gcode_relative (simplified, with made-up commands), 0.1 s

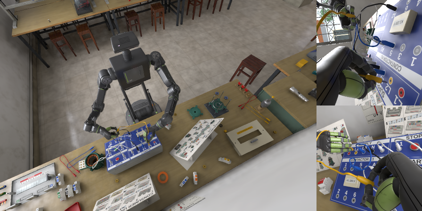R 433 -292 975, -1 86 -50, 100 4 5, 0, tips 17 36 106, 19 56 107, 6 45 63, -10 43 56, -22 42 50. L 602 -118 972, 60 -53 -60, 62 78 -8, 1, tips 13 -39 123, 22 -58 127, 4 -53 124, -13 -49 122, -28 -51 109. Base. Camera 942 -153 2018, -47 19 -86, 44 90 -4

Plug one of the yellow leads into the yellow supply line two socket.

T1 G91 G1 X0.0 Y0.0 Z0.0 A0.0 B0.0 C0.0 S0.3
T2 G91 G1 X0.1 Y-1.0 Z-1.4 A0.0 B0.7 C0.0 S0.0
